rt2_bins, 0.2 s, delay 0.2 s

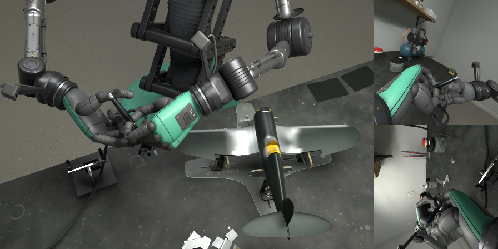R 601 144 198, -33 89 31, 57 46 -68, 45, tips 15 9 124, 13 95 124, 6 44 74, -10 40 66, -21 39 60. L 612 137 180, 17 -87 -47, -98 -10 -17, 0, tips 17 -36 106, 19 -55 106, 6 -45 63, -11 -43 55, -22 -42 51. Camera 924 389 748, -52 -22 -83, -39 92 0

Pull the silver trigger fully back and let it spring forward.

0 128 126 130 128 128 128 171 128 128 128 128 124 128 128 128 128 128 128 128 128 128 128 128 128 128 128 128 128 255 128 128 127 128 128 129 128 128 128 128 128 128 128 128 128
